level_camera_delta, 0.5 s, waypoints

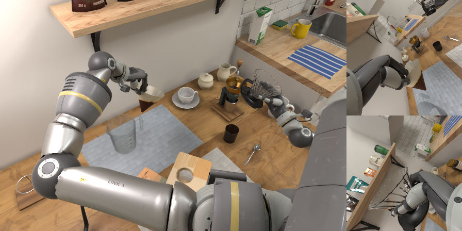R 321 534 640, -86 -35 38, 37 9 92, 65, tips 12 -3 105, 17 78 106, 3 71 107, -10 71 102, -24 77 91. L -99 542 630, 6 99 12, -68 13 -72, 0, tips 13 -32 104, 20 -42 105, 5 -42 105, -9 -35 47, -18 -35 43. Camera 894, 2 72 69, 100 -2 0

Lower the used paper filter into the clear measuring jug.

R500499500500500500485t503525501i500479500m501491499r500500500l500500499 L402568499501476495500t501491497i499505498m500505498r500500500l500500500
